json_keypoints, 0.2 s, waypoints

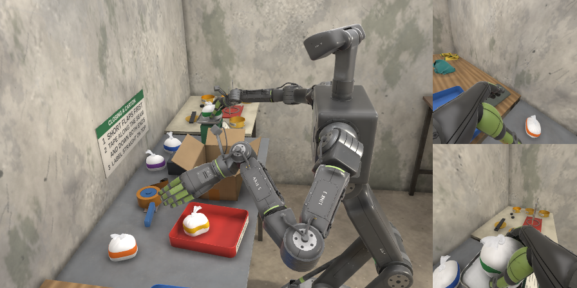R 604 -672 215, 64 -1 -77, 15 -98 14, 83, tips 16 -4 124, 21 95 126, 4 94 126, -12 94 122, -28 96 106. L 499 302 367, 68 -31 -67, -52 -84 -13, 96, tips 15 12 123, 21 -106 124, 4 -106 125, -13 -107 122, -28 -104 102. Base. Camera 185 1162 959, 19 -87 -45, -98 -19 -5
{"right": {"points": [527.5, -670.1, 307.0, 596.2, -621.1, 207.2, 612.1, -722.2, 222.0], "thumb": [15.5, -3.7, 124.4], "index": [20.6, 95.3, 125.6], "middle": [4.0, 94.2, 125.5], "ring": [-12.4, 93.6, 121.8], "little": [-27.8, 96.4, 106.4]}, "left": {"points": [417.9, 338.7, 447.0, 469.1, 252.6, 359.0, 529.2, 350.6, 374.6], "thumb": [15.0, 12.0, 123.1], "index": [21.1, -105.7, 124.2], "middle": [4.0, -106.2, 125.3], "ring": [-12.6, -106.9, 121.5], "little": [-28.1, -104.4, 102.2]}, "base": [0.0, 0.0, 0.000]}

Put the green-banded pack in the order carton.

{"right": {"points": [527.6, -670.6, 306.6, 597.2, -627.5, 207.7, 611.2, -716.6, 220.7], "thumb": [14.9, 2.0, 124.3], "index": [20.6, 84.2, 125.5], "middle": [4.0, 82.2, 125.4], "ring": [-12.4, 81.8, 121.7], "little": [-27.8, 85.2, 108.8]}, "left": {"points": [418.0, 338.4, 447.1, 469.2, 252.4, 359.1, 529.3, 350.4, 374.7]}, "base": [0.1, -0.1, 0.000]}
